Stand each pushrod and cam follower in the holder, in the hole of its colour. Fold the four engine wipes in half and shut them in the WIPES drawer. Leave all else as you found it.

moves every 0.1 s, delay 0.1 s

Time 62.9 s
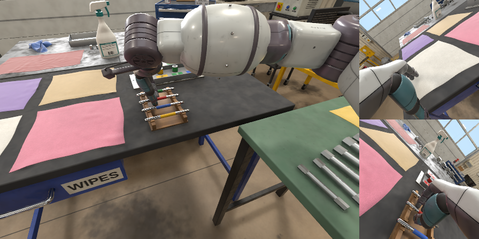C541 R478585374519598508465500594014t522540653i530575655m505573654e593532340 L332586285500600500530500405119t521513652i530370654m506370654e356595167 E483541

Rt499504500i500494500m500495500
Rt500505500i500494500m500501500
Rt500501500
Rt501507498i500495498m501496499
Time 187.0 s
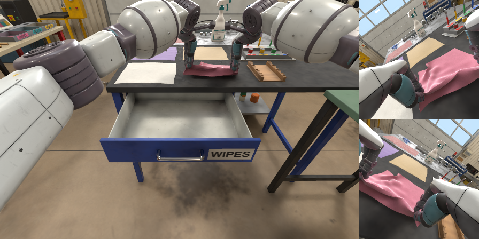C540 R564578439500600501512499599000t523544653i531562655m506558653e618535311 L512578447500600500495500400000t522458653i529440654m507443652e443538328 E500540

R501478496501496500500 L499479488502498500500
R500471495502496500500 L499474486e484486498
R500468495502495500500 L498472485501498500500
R501467495502495500500 L499471484501498500500
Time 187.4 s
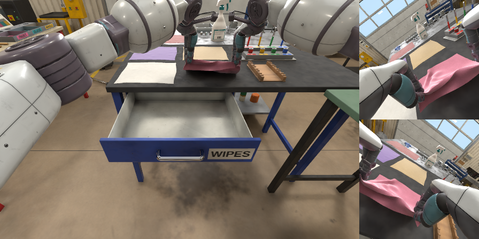C540 R565569438500600503507497600000t523544653i531562655m506558653e620531310 L511570443500600503497503400000t522458653i529440654m507443652e438535328 E500540

R501468494502496500500e506486494 L498471484501498500500
R500469492503497500500 L499470485502499500500
R499469490503498500500 L498469485502499501500
R498469489503499500500 L498470486502500501500
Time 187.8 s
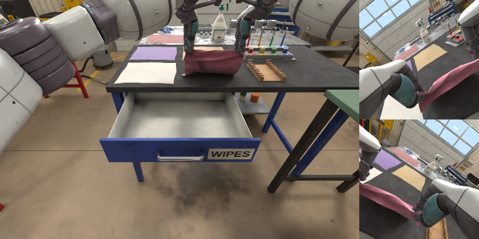C540 R565555435500600507500493600000t523544653i531562655m506558653e622526307 L511557436500600506500506400000t522458653i529440654m507443652e431529326 E500540

R498470488503500500500 L499469487503500500500e489484496
R498470487502500500500 L498469487503500500500e488483495
R498470486503500500500 L498469487503500500500
R496476484503500500500 L497473485502500500500
